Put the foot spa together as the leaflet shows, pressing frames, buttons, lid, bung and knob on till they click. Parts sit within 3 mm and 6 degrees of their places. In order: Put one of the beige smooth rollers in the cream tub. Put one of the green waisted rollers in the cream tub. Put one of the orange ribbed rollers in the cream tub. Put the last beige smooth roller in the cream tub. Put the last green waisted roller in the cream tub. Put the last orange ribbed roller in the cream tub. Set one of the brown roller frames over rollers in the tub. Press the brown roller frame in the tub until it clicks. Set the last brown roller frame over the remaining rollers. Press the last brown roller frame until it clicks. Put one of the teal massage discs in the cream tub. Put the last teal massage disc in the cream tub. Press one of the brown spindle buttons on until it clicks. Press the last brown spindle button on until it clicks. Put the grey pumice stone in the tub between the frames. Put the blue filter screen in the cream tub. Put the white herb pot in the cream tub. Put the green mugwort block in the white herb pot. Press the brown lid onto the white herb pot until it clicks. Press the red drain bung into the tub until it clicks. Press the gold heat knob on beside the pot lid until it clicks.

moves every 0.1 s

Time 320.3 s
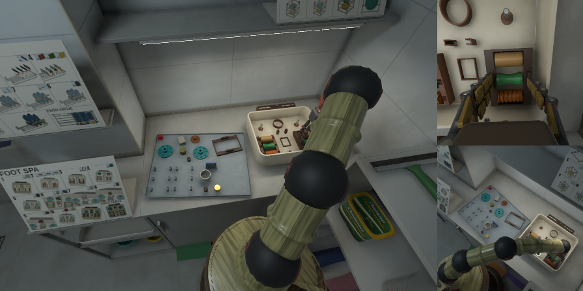C554 R619707416500600499599500515075e576575343

R497477497500501500460
R489464498500504500460
R477462496500509500460
R464472495500514500500
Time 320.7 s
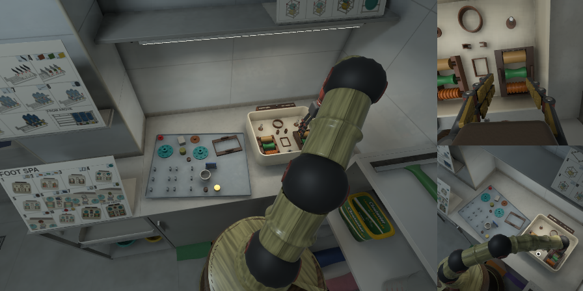C554 R613694416500600500600500506065e572567339

R455487494500517500460
R451498494499519501465
R450501494500520501500
R451501494500520501500
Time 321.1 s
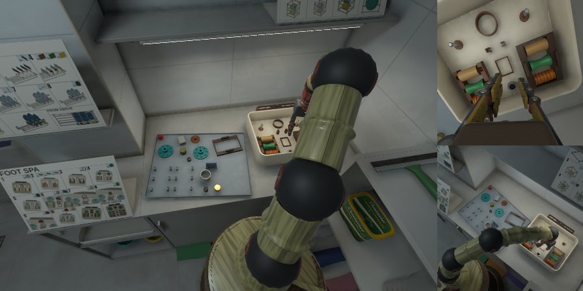C554 R593693414500600500598500479030e562561336

R451501493500519501500
R451501493500519501500
R450501493500520501500
R450500494500520501500
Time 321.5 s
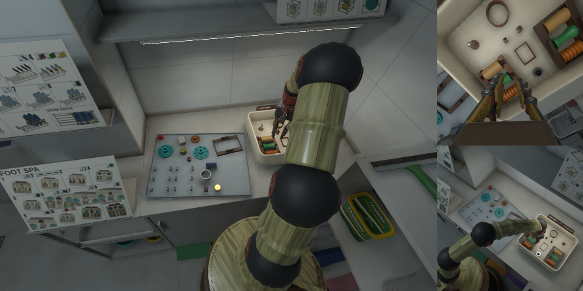C554 R573694412500600500588500453026e553557334

R451501493500520501500
R451501493500519501500
R451500494500519501500
R451500494500520501500
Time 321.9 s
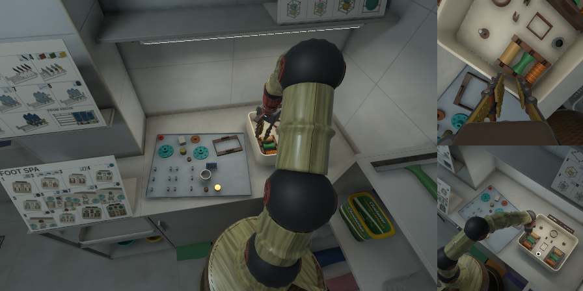C554 R556695410500600500574500433026e544555332

R451501493500520501500
R451501493500520501500
R450502494500520501500
R450505494500519501500
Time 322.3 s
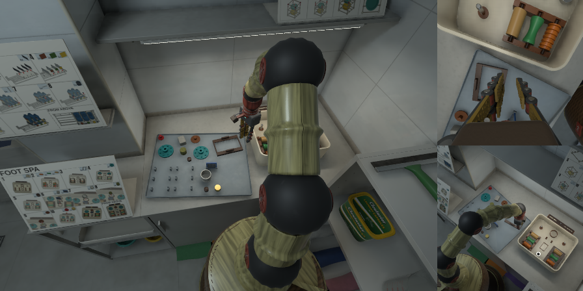C554 R533696407500600500549500413026e535554331

R452510494500519501500
R460522495500516501500
R470532496500512501500
R483533497500507501500
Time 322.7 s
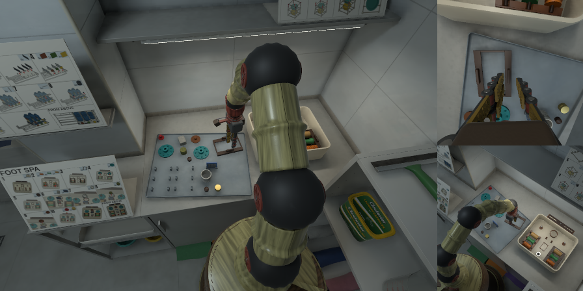C554 R518707406500600499530499405026e527558335

R493525498
R499512498
hold
hold
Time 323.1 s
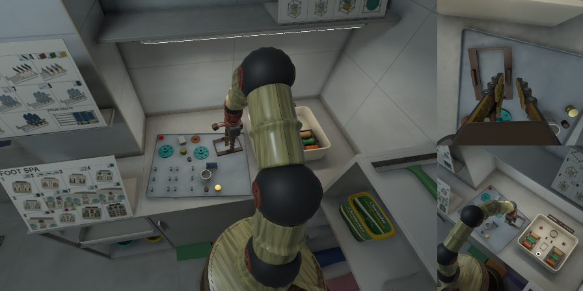C554 R517712405500600499529500404026e526562338

hold
R500508501500501500500
R501516502
R501518501500501500500
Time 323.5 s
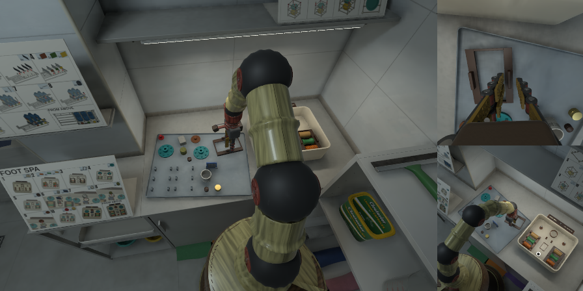C554 R518716406500600499528499404026e526564341

R501513501
R500507499
R500501498
hold
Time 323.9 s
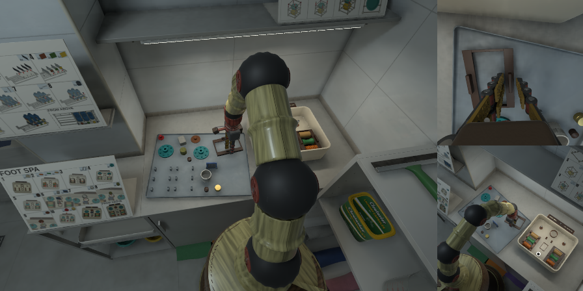C554 R518719406499600499528500404026e526567342

R500498498500500500474
hold
hold
hold
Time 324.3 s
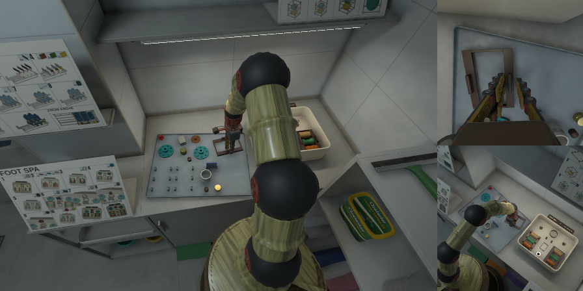C554 R518719406499600499528499404020e526567342

hold
hold
hold
hold
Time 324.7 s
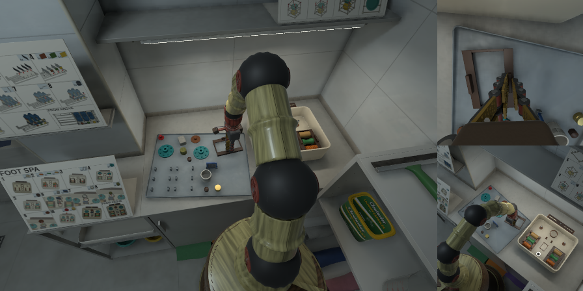C554 R518719406499600499528499404007e526567342

hold
hold
hold
hold
R500488499
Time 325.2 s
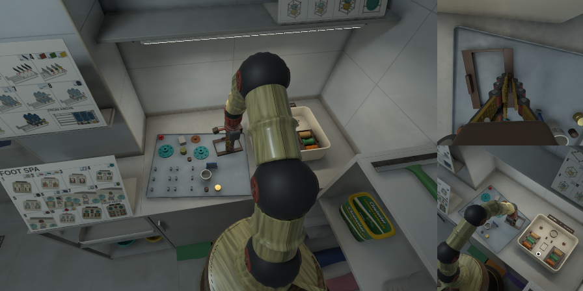C554 R518719406499600499528499404007e526567342

R500476499
R502461499501498500500
R505453498500496500500
R514451500500491500500
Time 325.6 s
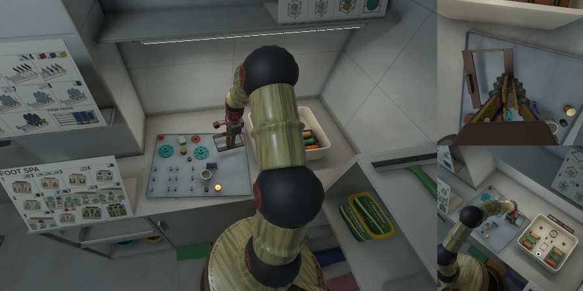C554 R519706406499600500530500405007e527559335

R522456500499486500500
R527467501499482500500
R528477501500481499500
R529484501500480499500
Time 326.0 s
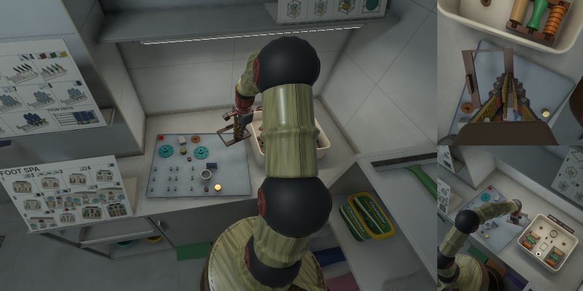C554 R527693407499600500548500412007e532552329

R529488501500480499500
R528490501500481499500
R528491500500481500500
R528491500500481500500
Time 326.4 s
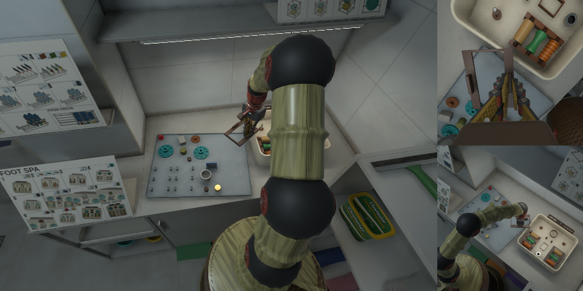C554 R539689408500600499571500429007e537551328

R529491501500481500500
R528491501500480499500
R528491500501480499500
R528491500501481499500
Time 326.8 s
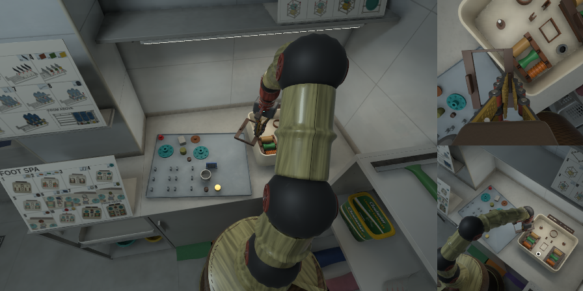C554 R552686409499600499589500455007e542551327

R528491500500481500500
R528491500500481500500
R528492501500481500500
R528494501500481499500
